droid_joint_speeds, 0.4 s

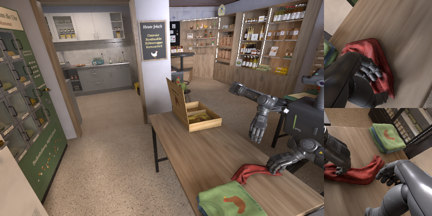R joints 126 40 -92 125 84 -67 56, 423 -46 964, 0 0 -100, 81 58 0, 62, tips 15 8 124, 21 85 125, 4 85 125, -12 86 121, -28 88 109. L joints 87 46 -83 138 49 -78 65, 396 80 818, 0 0 -100, -88 48 0, 32, tips 15 -24 125, 21 -70 125, 4 -70 125, -13 -71 122, -28 -72 109. Torso joints 171. Base. Camera 1169 528 1543, -23 -88 -42, -96 28 -6

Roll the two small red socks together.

[0.00, 0.00, 0.00, 0.00, 0.00, 0.00, 0.00, 0.35, 0.000, 0.000, 0.000, 0.000, 0.000, 0.000, 0.000, 0.000, 0.000, 0.000, 0.000, 0.000, 0.000, 0.000, 0.000, 0.00, -0.02, 0.00, -0.04, -0.01, 0.01, -0.01, 0.81, 0.000, -0.021, 0.000, 0.000, 0.017, 0.000, 0.000, 0.017, -0.001, 0.000, 0.022, -0.002, 0.000, 0.018, 0.000, 0.000, 0.000, 0.000, 0.000]
